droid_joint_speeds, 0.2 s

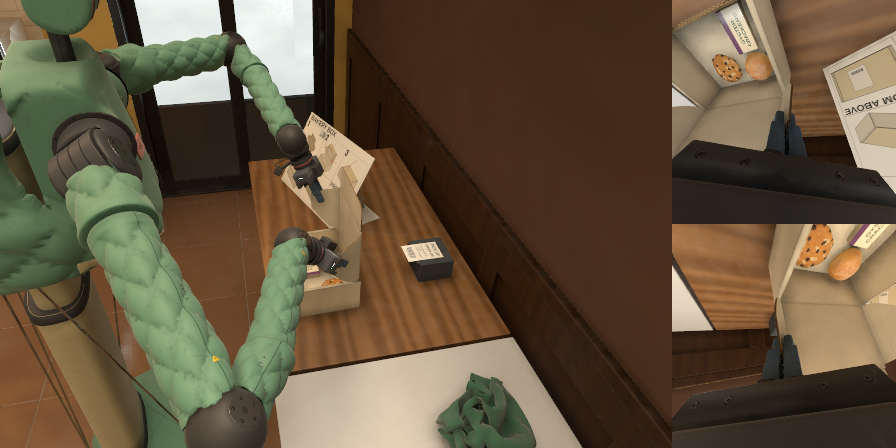R joints 31 71 -61 139 16 -55 62, 586 -260 1013, 70 23 -67, -31 95 0, 2. L joints 82 41 -105 126 52 -62 57, 635 32 1019, 34 -26 -91, 61 79 0, 2. Torso joints 846. Base. Camera 199 -1155 1895, 30 73 -61, 93 -37 1

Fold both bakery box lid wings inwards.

[-0.11, -0.34, 0.08, 0.10, -0.37, -0.86, 0.53, 1.00, -0.14, -0.16, 0.12, 0.06, -0.25, -0.47, 0.87, 1.00, 0.000, 0.000, 0.000, 0.00]
